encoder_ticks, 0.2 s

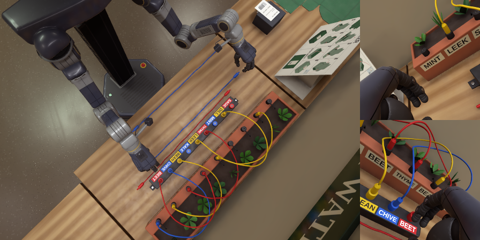R joints 13 49 -9 92 4 -97 3, 605 -262 993, 12 -5 -99, 99 -10 12, 21, tips 15 29 124, 24 65 126, 6 65 125, -10 40 66, -22 40 59. L joints 22 47 -2 93 12 -93 -8, 592 338 989, 17 1 -98, -98 -9 -17, 21, tips 15 -28 124, 23 -64 126, 7 -65 125, -10 -40 66, -21 -40 59. Torso joints 533. Base. Camera 690 -199 1932, -13 16 -98, 71 70 2
2198,2608,1947,3096,2095,948,2080,21,15,29,124,24,65,126,6,65,125,-10,40,66,-22,40,59,2293,2578,2022,3109,2187,987,1957,21,15,-28,124,23,-64,126,7,-65,125,-10,-40,66,-21,-40,59,533,0,0,2048

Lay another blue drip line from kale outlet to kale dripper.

2231,2544,1942,3094,2123,979,1999,22,15,29,124,24,65,126,7,65,126,-10,40,66,-22,40,59,2311,2553,1993,3060,2169,996,1890,22,15,-28,124,23,-65,125,6,-66,125,-10,-40,66,-21,-40,59,533,0,0,2048
